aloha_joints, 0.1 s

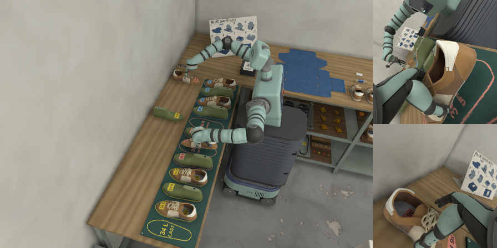R joints 116 44 -108 76 -136 109 -64, 666 -215 54, 30 0 -96, 0 -100 0, 81, tips 13 -11 103, 18 88 104, 3 89 105. L joints 86 120 -90 109 -54 74 53, 397 429 60, 20 0 -98, 1 100 0, 50, tips 13 -7 105, 18 -69 105, 3 -71 105. Torso joints 145. Base. Camera 153 1510 1348, 20 -67 -72, -96 -29 1
[1.504, 2.090, -1.563, 1.897, -0.935, 1.283, 0.924, 0.62, 0.013, -0.007, 0.105, 0.018, -0.069, 0.105, 0.003, -0.071, 0.105, 2.033, 0.763, -1.877, 1.321, -2.367, 1.894, -1.119, 1.00, 0.013, -0.011, 0.103, 0.018, 0.088, 0.104, 0.003, 0.089, 0.105, 0.145, 0.000, 0.000, 0.000]

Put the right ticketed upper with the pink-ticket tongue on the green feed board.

[1.469, 2.066, -1.602, 1.900, -0.902, 1.205, 0.899, 0.44, 0.013, -0.015, 0.105, 0.018, -0.063, 0.105, 0.003, -0.069, 0.105, 1.981, 0.746, -1.875, 1.316, -2.384, 1.857, -1.069, 1.00, 0.013, -0.011, 0.103, 0.018, 0.089, 0.104, 0.003, 0.090, 0.105, 0.145, 0.000, 0.000, 0.000]
